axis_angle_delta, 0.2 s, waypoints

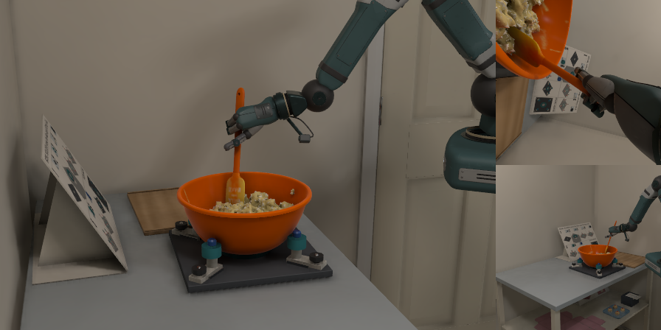R 651 227 238, 85 -22 -48, 34 92 18, 0, tips 64 97 78, 23 47 57, 5 44 53. Base. Camera 29 1611 606, 36 -89 -28, -93 -38 0

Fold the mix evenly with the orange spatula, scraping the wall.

position: -1.9 4.8 -0.8; rotation: -0.44 -0.43 0.79 7.9; thumb: 0.0 -0.1 0.1; index: 0.0 0.2 -0.2; middle: 0.0 0.3 -0.1
base: 0.0 0.0 0.0
